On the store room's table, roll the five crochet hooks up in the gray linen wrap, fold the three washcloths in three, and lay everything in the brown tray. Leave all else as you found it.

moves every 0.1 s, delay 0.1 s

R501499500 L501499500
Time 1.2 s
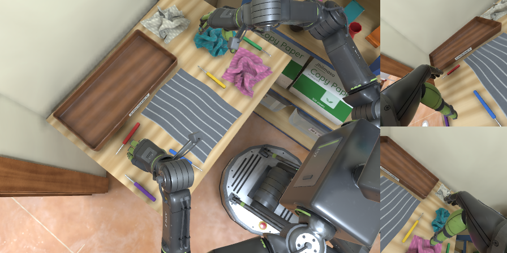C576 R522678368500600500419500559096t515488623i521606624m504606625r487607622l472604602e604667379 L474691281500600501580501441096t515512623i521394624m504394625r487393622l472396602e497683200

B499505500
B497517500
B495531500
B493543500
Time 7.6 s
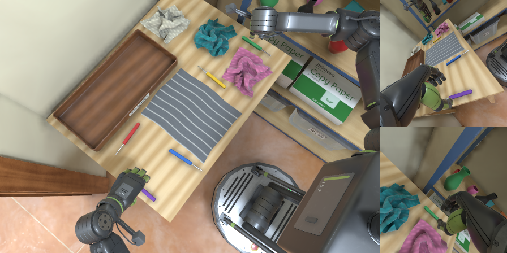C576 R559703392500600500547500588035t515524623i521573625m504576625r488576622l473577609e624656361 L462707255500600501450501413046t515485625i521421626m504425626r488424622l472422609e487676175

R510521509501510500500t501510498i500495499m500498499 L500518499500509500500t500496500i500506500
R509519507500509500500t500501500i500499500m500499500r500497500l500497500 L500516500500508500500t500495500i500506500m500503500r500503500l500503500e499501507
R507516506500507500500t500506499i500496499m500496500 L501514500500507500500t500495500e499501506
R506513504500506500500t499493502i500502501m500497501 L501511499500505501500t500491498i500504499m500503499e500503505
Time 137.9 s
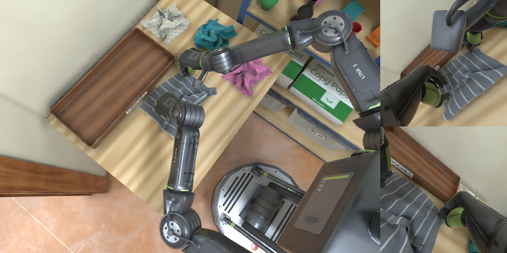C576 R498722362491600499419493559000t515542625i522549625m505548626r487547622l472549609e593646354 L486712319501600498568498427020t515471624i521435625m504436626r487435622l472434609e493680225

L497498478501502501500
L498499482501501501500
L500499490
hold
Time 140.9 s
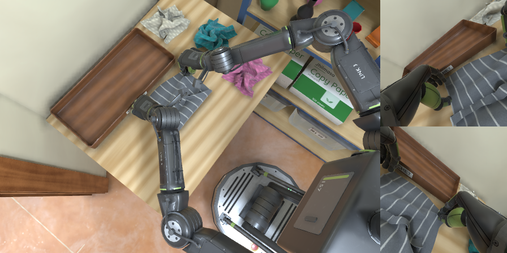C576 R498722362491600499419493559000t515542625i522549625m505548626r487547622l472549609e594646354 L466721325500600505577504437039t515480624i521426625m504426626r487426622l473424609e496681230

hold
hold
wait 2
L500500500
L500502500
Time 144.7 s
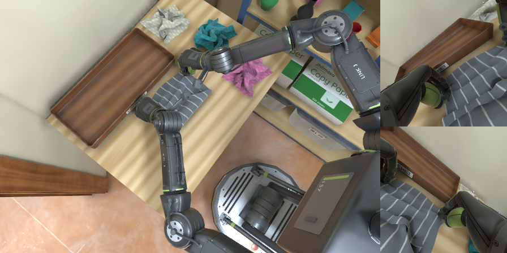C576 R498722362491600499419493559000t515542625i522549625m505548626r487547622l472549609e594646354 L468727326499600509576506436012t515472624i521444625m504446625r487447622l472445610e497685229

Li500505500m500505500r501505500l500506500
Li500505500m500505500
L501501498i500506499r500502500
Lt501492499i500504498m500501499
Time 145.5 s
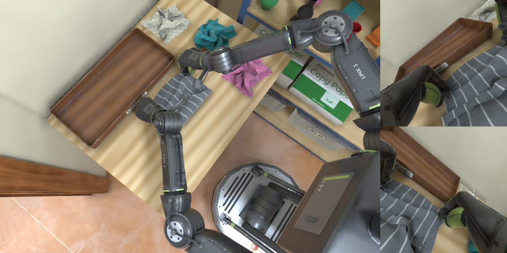C576 R498721362491600499419493559000t515542625i522549625m505548626r487547622l472549609e594646354 L468727326499600509576506436000t515465623i521452624m504454624r488453622l472451610e497685229

Lt501486496i499509497m501504499
hold
Lt501485495i499509496
Li499509496
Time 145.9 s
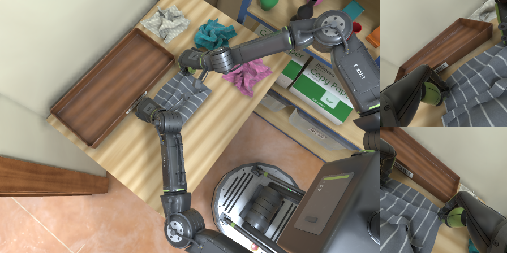C576 R498721362491600499419493559000t515542625i522549625m505548626r487547622l472549609e594646354 L468727326499600509576506436000t515465624i520453624m505455625r488453622l472451610e497685229

Lt502484495
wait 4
L500499498
R500498499 L500496498
R501497499 L500494499i500509496
L501492499501501501500t502483494
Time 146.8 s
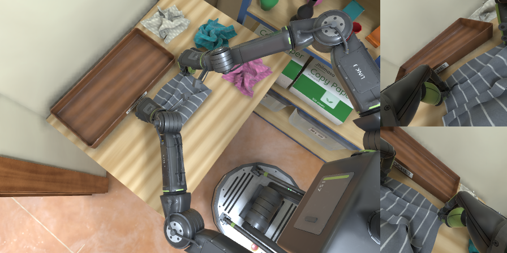C576 R498721362491600499419493559000t515542625i522549625m505548626r487547622l472549609e593646354 L468726326499600508576506436000t515465624i519454624m505455625r488453622l472451610e497685229

R502497498 L501490498
R501496498 L500490497
R501496499 L501490497
R501497499 L501491496
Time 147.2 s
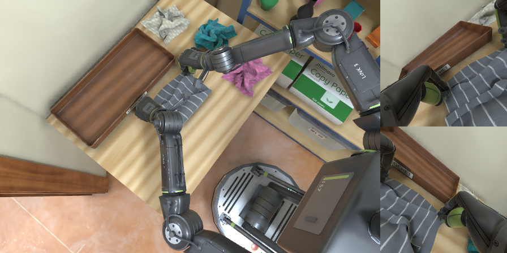C576 R498720362491600499419493559000t515542625i522549625m505548626r487547622l472549609e594646354 L468723325498600509576507435000t515465624i519452625m505454625r488453622l472451610e496684228

R501497498 L501491495
R501497498 L501492495e497495498
L502494496e497495499
R501498499 L501495496
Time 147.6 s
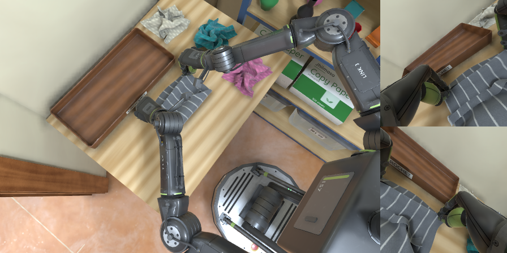C576 R498720361491600499420493559000t515542625i522549625m505548626r487547622l472549609e594645355 L468719324499600509576507435000t515465624i519452625m505454625r488453622l472451610e495682226

hold
hold
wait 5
R501497498 L501497498
R502495498 L502496498
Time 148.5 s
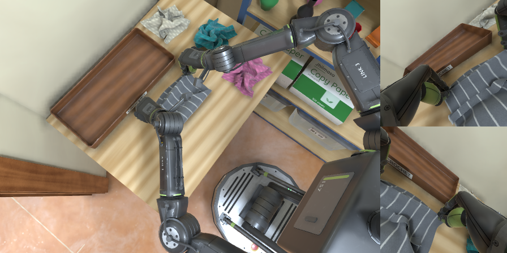C576 R498719362491600499419493559000t515542625i522549625m505548626r487547622l472549609e594645355 L469719323499600509576507435000t515465624i519452625m505454625r488453622l472451610e495682226

R502493498 L502494497
R502492498 L502494497500500499500
R502491498 L502493496
R503490498 L503493496500501500500
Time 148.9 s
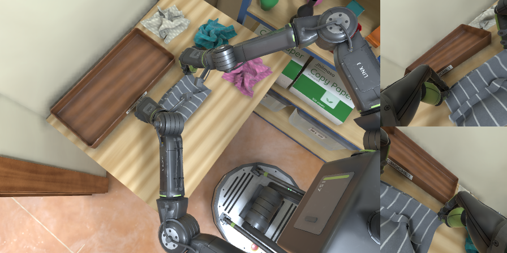C576 R499717361491600499419493559000t515542625i522549625m505548626r487547622l472549609e595644355 L469717323499600509576507435000t515465624i519452625m505454625r488453622l472451610e494682225

R504490497500500499500 L503492495
R504490496 L504492495499501500500
R505489496 L504492495
R506489496 L504493494500501499500
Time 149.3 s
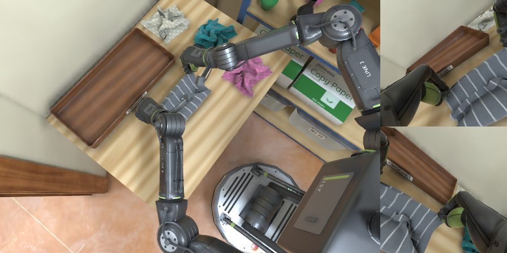C576 R500713360492600499419494559000t515542625i522549625m505548626r487547622l472549609e597641355 L471714321499600508575506434000t515465624i519452625m505454625r488453622l472451610e493681224

R506490495 L505493494500502499500
R506490495 L506493493
R507491495500500499500 L506493493500501500500
R508492494 L506494493499502500500
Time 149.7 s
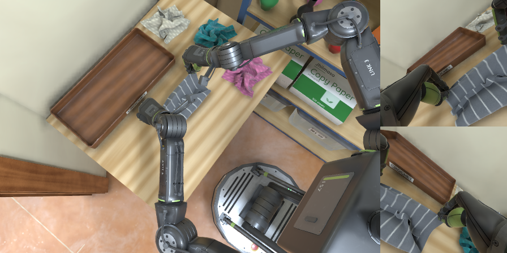C576 R503709358492600499419494559000t515542625i522549625m505548626r487547622l472549609e600639356 L473712319500600508574505433000t515465624i519452625m505454625r488453622l472451610e492681222

R508493493 L506495493
R508493494500499499500 L506495494499502500500
R509494494 L506496494
R508495494 L506496493500502500500
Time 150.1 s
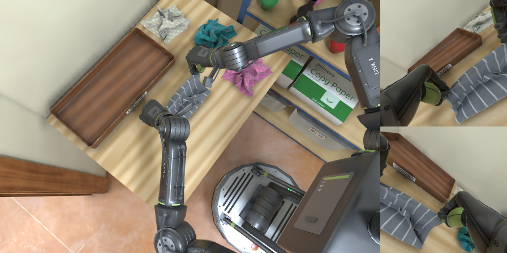C576 R506707356493600499419495558000t515542625i522549625m505548626r487547622l472549609e603637356 L476710317501600507572505431000t515465624i519452625m505454625r488453622l472451610e491680220

R508496494500499500500 L506497493
R507496494 L505498494499502499500
R507496495500499499500 L505498495
R506497495 L504497495
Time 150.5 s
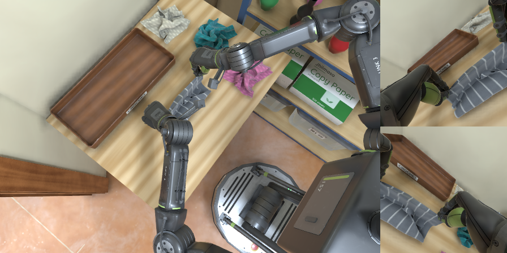C576 R509706354493600498418495557000t515542625i522549625m505548626r487547622l472549609e605637357 L478709315501600507570504429000t515465624i519452625m505454625r488453622l472451610e491681219

R506498496500499500500 L504498495500501500500
R505498496 L503499496
L502499497
hold
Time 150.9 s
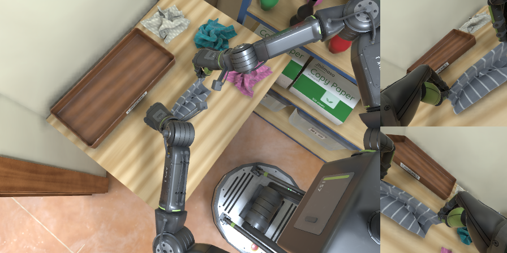C576 R511705352494600498417496556000t515542625i522549625m505548626r487547622l472549609e607637357 L480709314502600507569504428000t515465624i519452625m505454625r488453622l472451610e491681218

hold
hold
hold
hold
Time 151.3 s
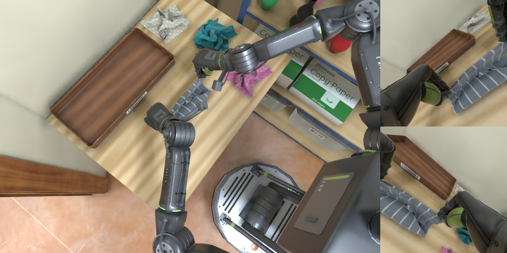C576 R511705352494600498418496556000t515542625i522549625m505548626r487547622l472549609e607637357 L480709314502600507569504428000t515465624i519452625m505454625r488453622l472451610e491681218

R502500498 L501499497
R504500497 L502499496
R505500496 L503500496
R506500496 L504500495
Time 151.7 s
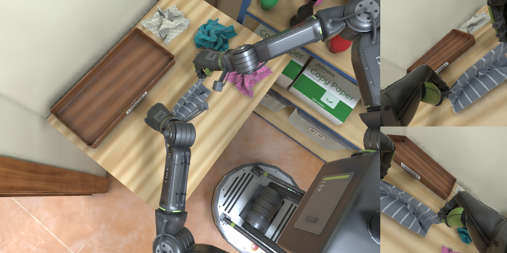C576 R512705351494600498418496556000t515542625i522549625m505548626r487547622l472549609e608637358 L481708313502600507569504428000t515465624i519452625m505454625r488453622l472451610e491681217

R507501496 L504500494
R507501495 L505500494
R507502494 L505501494
R508502494 L506501494
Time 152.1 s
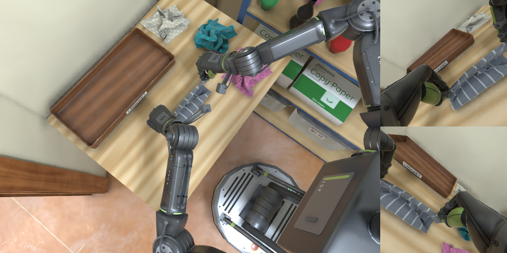C576 R514706350494600498417496556000t515542625i522549625m505548626r487547622l472549609e609637358 L482709312502600507569504428000t515465624i519452625m505454625r488453622l472451610e491682216

R509503494 L506501494
R509503494e502499500 L507501493
R509504493 L507502493
R509504493 L506503493
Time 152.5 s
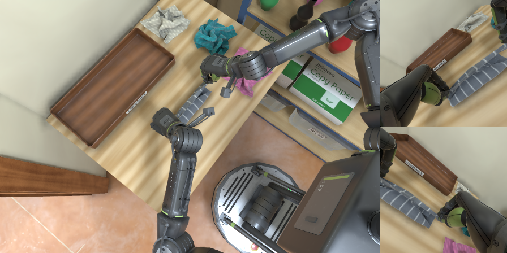C576 R518707347494600498418496556000t515542625i522549625m505548626r487547622l472549609e611637358 L485710309502600507569504428000t515465624i519452625m505454625r488453622l472451610e491684214

R509505494 L506503493
R509506494 L507503493
R508506494 L507504493e499500496
R508507494 L506505494
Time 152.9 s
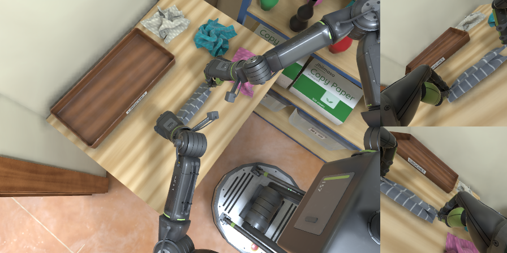C576 R521710345494600498417496556000t515542625i522549625m505548626r487547622l472549609e613638359 L488711307502600507569504428000t515465624i519452625m505454625r488453622l472451610e491685213

R508507494 L505505494
R507507494 L505505494
R507507494 L505506494
R507508495 L505506494500501500500
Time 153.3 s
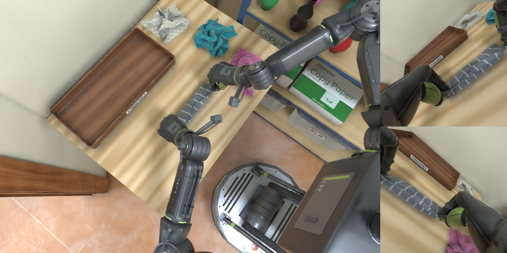C576 R524713342494600498418496556000t515542625i522549625m505548626r487547622l472549609e614640359 L491714305502600507569504428000t515465624i519452625m505454625r488453622l472451610e491686210

R506508496500499500500 L504506495500502501500
R505508496 L504506495500502501500
R505508496501499501500 L503506496501502501500
R504507497501499501500 L503505496501503501500
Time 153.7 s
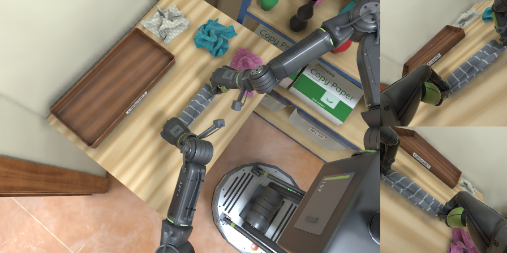C576 R526716341493600498417496556000t515542625i522549625m505548626r487547622l472549609e615642360 L492716304501600507568504427000t515465624i519452625m505454625r488453622l472451610e491687209

R504506497501499501500 L502505496501503501500
R503506497501499501500 L502504497501502501500
R502505497t502515494 L503504498501502500500
R502504498500499501500 L502503498501502500500
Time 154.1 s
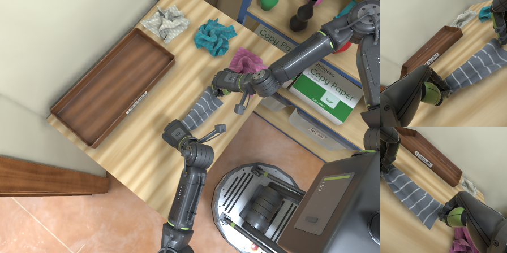C576 R527719340492600499416494554000t515543625i522550625m505547625r487547622l472549609e616644360 L493719303500600508565506424000t515465624i519452625m505454625r488453622l472451610e491689206

Rt501500500i499500500m499504500r500504500l500502500
R501500498i499501500l500504500
hold
Rt501504499i499498499m500501500
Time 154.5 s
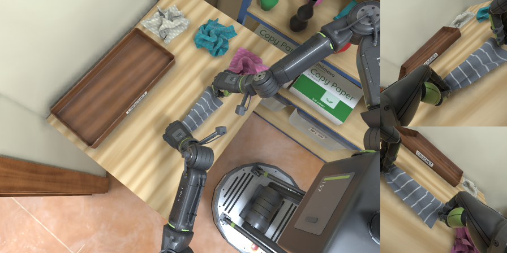C576 R528720340491600499416493554000t515542625i522551626m504549625r487550622l472550609e616645360 L493720303500600509564507423000t515465624i519452625m505454625r488453622l472451610e491689205

Rt501503499
hold
hold
Ri500501500
hold
hold
Ri501502500
hold
hold
Rt501503499
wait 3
Rt501503499
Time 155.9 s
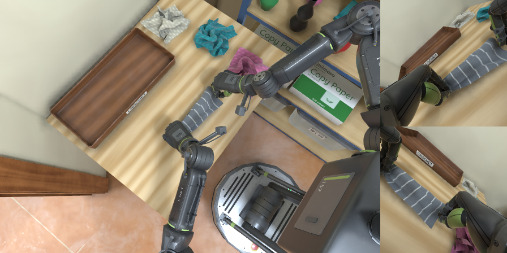C576 R527720340491600499416493554000t513540625i521549625m504550625r487551622l472553609e616645360 L493720303500600509564507423000t515465624i519452625m505454625r488453622l472451610e491689205

hold
hold
hold
hold
Rt501503499
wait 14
Ri501503501
hold
Rt501503499
Ri500501500
Rt501503499
hold
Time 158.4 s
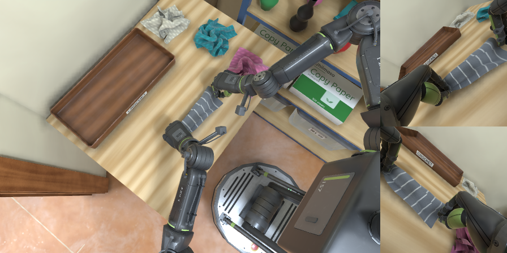C576 R527720340491600499416493554000t514540624i522549625m504550625r487551622l472553609e616645360 L493720303500600509564507423000t515465624i519452625m505454625r488453622l472451610e491689205

Rt501504499
Ri500502500
Ri500502500
hold
Rt501503499
hold
hold
hold
Rt501504499
Rm500499500
hold
Rt501503499
hold
Ri501503500
hold
hold
Ri500502500
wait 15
Ri501503500
hold
hold
hold
hold
hold
hold
hold
hold
hold
hold
Rt501504499
Ri500502500
hold
hold
Rt501503499
Ri500503500
hold
Rt501504499
hold
hold
hold
Rt501503499
hold
hold
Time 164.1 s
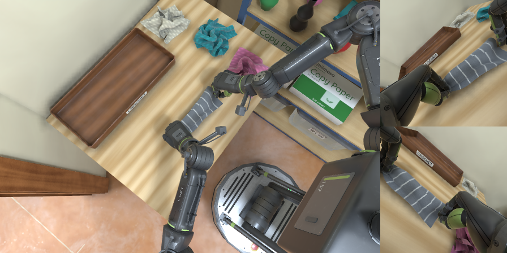C576 R527720340491600499416493554000t513540624i521549625m504550626r487551622l472553609e616645360 L493720303500600509564507423000t515465624i519452625m505454625r488453622l472451610e491689205

hold
Rt501504499
hold
hold
hold
Rt501503499
hold
hold
Ri501502500
Rt501504499
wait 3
Rt501503499
hold
hold
Rt501504499 L502501498
L503503497
L503504496
L504504496
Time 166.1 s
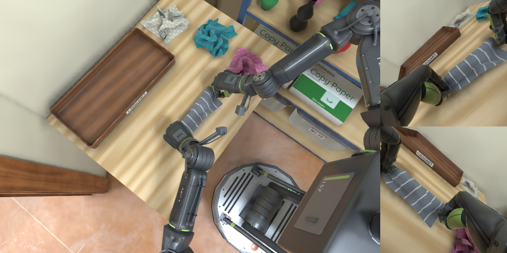C576 R527721340491600499416493554000t513540624i522548625m504550626r487551622l472553609e616645360 L494721302500600509564507423000t515465624i519452625m505454625r488453622l472451610e492690205

Rt501503499 L504505496
L504505496
L503504496
Rt501504499 L503502497
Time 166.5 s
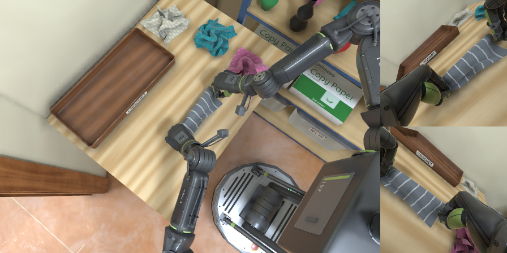C576 R527720340491600499416493554000t513540624i522548625m504550626r487551622l472553609e616645360 L495723301500600509564507423000t515465624i519452625m505454625r488453622l472451610e492692203

L502501498
hold
hold
Rt501503499 L500499499
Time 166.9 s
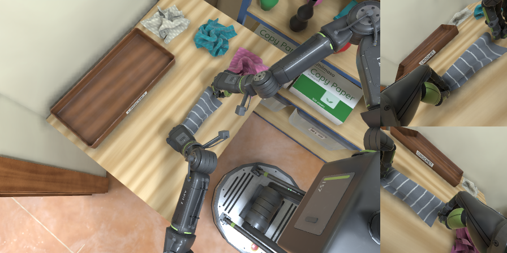C576 R527720340491600499416493554000t513540624i522548625m504550626r487551622l472553609e616645360 L496724300500600509564507423000t515465624i519452625m505454625r488453622l472451610e493692203

hold
hold
Rt501504499
hold
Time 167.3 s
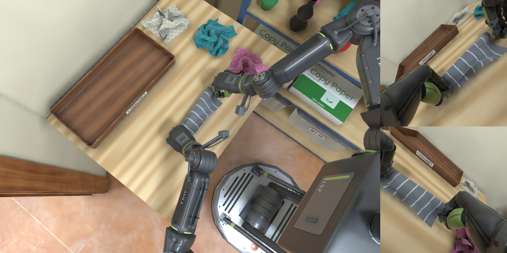C576 R527720340491600499416493554000t513540624i522548625m504550626r487551622l472553609e616645360 L496724300500600509564507423000t515465624i519452625m505454625r488453622l472451610e493692203

L501499498t502486496i501507497m500502498r500499500l500498500
L502499497t501491498i501501499m500496499r500495500l500496500
Rt501503499 L503498497t500503500i502485502m500488499r500488500l500486500
L504497496t500501501i500491501m500491501r500492500l499491500
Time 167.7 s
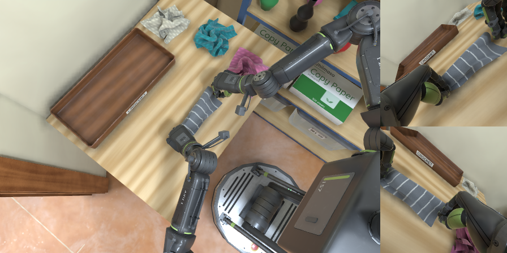C576 R527721340491600499416493554000t513540624i522548625m504550626r487551622l472553609e616645360 L496724300500600509564507423000t515463624i521451625m504453625r488452622l472450610e493692203

L503493495t500510501i500483500m500484501r500487500l500487500
L502489495t500507501i500492499m500490501r500491500l500493500
Rt501504499 L501490497l501493500
hold
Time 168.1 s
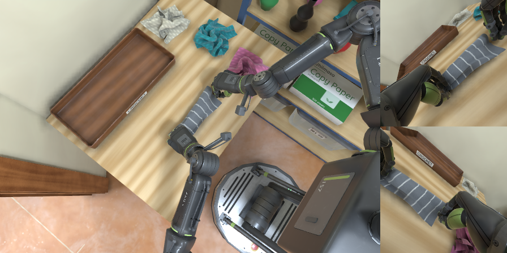C576 R527720339491600499416493554000t513540624i522548625m504550626r487551622l472553609e616645360 L497721299500600509564507423018t515470625i521435625m504437625r488437622l472436610e492691202

L500498499i500501500
hold
hold
Rt501503499
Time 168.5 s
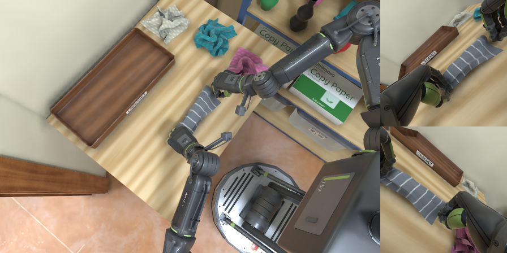C576 R527721340491600499416493554000t513540624i522548625m504550626r487551622l472553609e616645360 L497720298500600509564507423021t515471625i521435625m504435625r488435622l472432610e492691202

hold
hold
Rt501504499
hold
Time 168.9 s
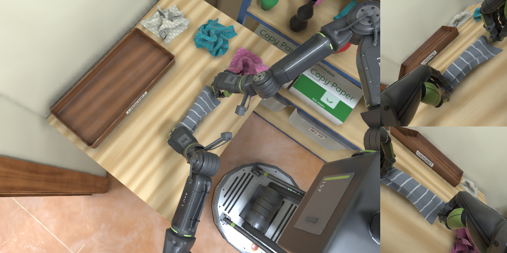C576 R527720340491600499416493554000t513540624i522548625m504550626r487551622l472553609e616645360 L497720298500600509564507423021t515471625i521436625m504435625r488435622l472432610e492691202

hold
hold
Rt501503499
R500496499i501504501m500500499l500501500 L500497499
